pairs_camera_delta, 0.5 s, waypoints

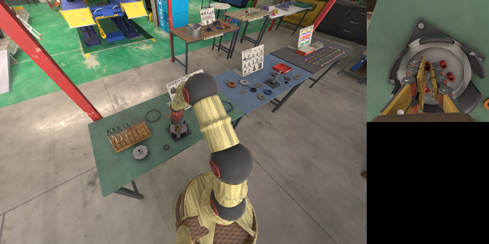R -43 63 1013, 0 59 81, -90 -35 26, 9. Base. Camera 928, 0 -59 -81

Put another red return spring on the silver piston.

position x=+0 y=+6 z=+7 rotation rx=+0.1 ry=+0.0 rz=+0.0 grip=+14
